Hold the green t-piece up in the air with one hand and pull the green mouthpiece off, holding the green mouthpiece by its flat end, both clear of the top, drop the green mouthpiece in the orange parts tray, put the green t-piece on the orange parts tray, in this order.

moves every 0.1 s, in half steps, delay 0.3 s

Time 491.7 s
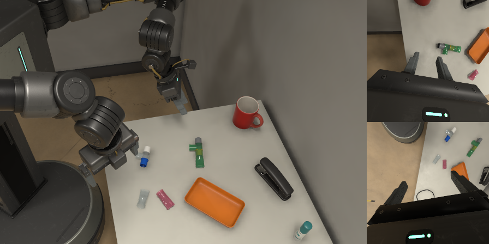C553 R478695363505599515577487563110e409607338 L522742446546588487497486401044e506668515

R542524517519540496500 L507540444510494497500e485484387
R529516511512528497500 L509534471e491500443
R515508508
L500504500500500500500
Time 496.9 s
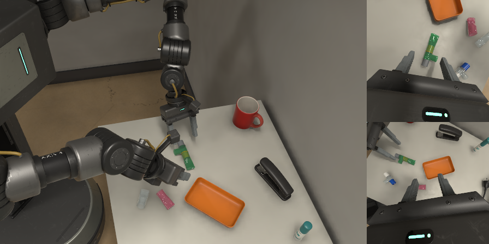C553 R516717375550580533576477440050e428646322 L522751424522587455410500457066e507663511

hold
hold
L503516490500502500500
L506532481
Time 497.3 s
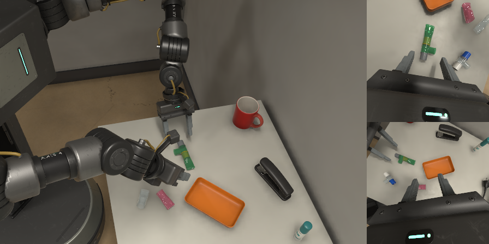C553 R516718374550580533576477440050e428646322 L518753427518587453406500465066e506664515

L507546473
L509546473
L507540477
L506530483
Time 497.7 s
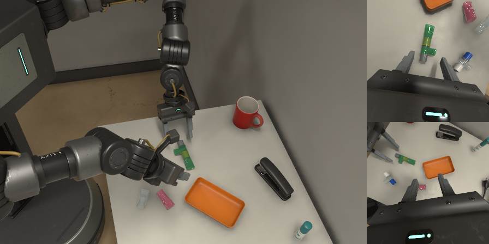C553 R516717375550580533576477440050e428646322 L519756425517587453406500466066e506666513

L503518490
hold
hold
hold
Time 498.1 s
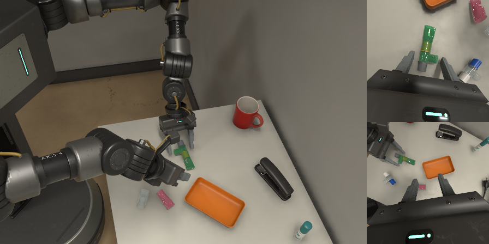C553 R516717374550580533576477440050e428646322 L521764420517587453406500466066e509671507

L500498500500500500460
L500498500500500500460
L500500500500500500460
L498500500500500500460
L498500500500500500460
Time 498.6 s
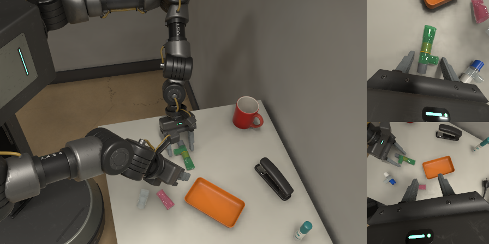C553 R516717374550580533576477440050e428646322 L521765420517587453406500466066e509672506

L500500500500500500490
L500500500500500500490
L500500500500500500490
hold
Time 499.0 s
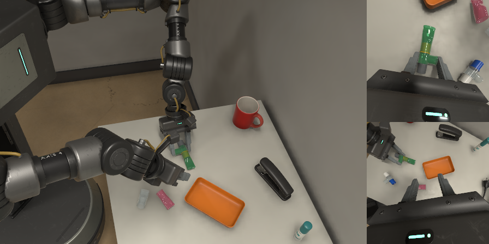C553 R516717374550580533576477440050e428646322 L521765420517587453406500466044e509672506

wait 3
R501504508504498500500 L497476506
R500510516508496501500 L497448512500502500500e494464517
R501518528512492503500 L499416512500514500500e489444527
R499522538516490502500 L501404506500530500500e485436528
R501530546520486502500 L509414493500554500500
R503530547522486505500 L517434478502572502500
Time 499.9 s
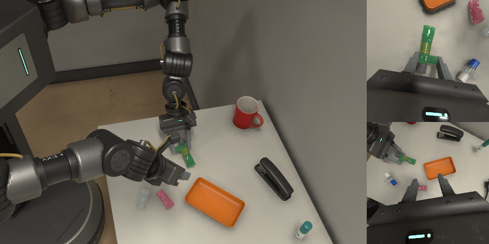C553 R517718376550579536577479440050e428647321 L521760421517586453406500466044e508669508

R505528547520486504500 L524454467502584502500
R503528543520488504500 L524468465500582500500
R502522532516490502500 L522476470500568500500
R499514524510492501500 L515480478500552500500e508488432
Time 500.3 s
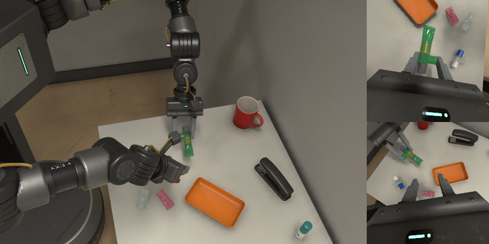C553 R516723385544575549582488445050e431655322 L522744420501587450400500498044e506659510

L506488487500530500500e506502463
R497500506502500500500 Le503506488
R500500502 L500500502
hold
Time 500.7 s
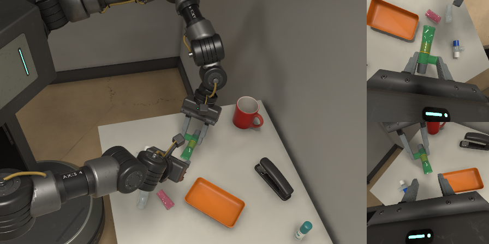C553 R517728391538570560586496450050e433663323 L527738414477587456411500545044e508655496

hold
R509510509500498500500
R516522520
R523534531498498500500
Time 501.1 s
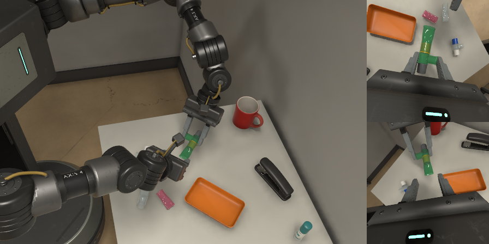C553 R517728392538570560586496450050e434663324 L527738414475587457413500550044e509655494

R524538533
R521534531
R515528524500500500500
R509514513
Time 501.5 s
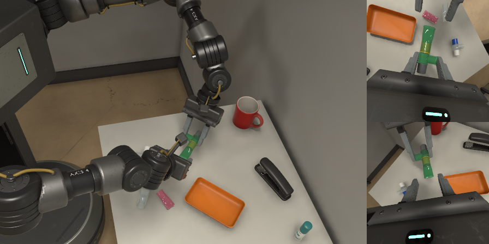C553 R519732396537570561587496451050e436666328 L527738414475587457413500549044e509655494

hold
hold
hold
hold
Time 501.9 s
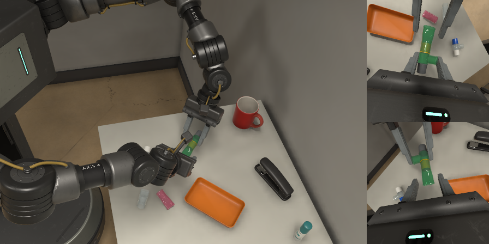C553 R523738401537570561587496451050e440670334 L527738414475587457413500549044e509655494

R500500500500500500460
R500500500500500500460
R498500500500500500460
R498498500500500500460
R500498498500500500468
hold
